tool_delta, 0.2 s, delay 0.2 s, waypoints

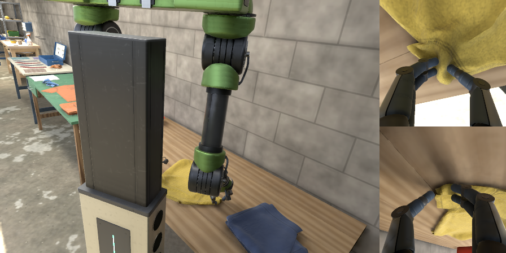R 210 819 998, -4 96 27, -96 4 -28, 32, tips 0 -25 145, 12 24 146, -12 24 146. L -145 828 1138, 3 100 8, 24 7 -97, 17, tips 0 17 144, 12 -16 146, -12 -18 146. Base. Camera 850, 3 39 92, 100 -7 0

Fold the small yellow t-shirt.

R490496474499507495501t500500500i500500500m500500500 L505492471502501491501t500501500i500499500m500500500 B500500500
